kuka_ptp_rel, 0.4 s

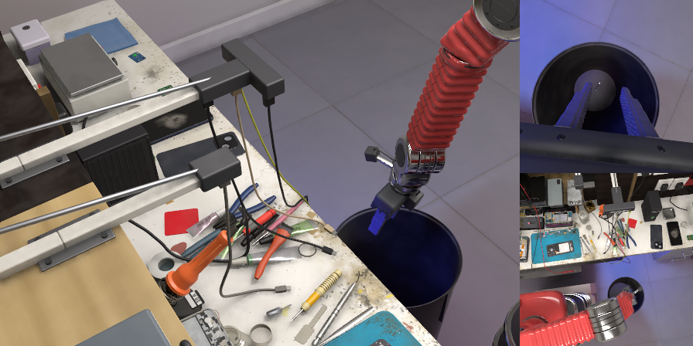R joints -12 66 101 -144 5 -40, 600 108 502, 30 1 -95, 25 -96 7, 50. Camera -145 798 1632, 64 -33 -70, -52 -85 -7

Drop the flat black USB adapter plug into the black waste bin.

PTP_REL {A1 -1.97, A2 -5.59, A3 6.50, A4 1.14, A5 0.36, A6 -1.50}
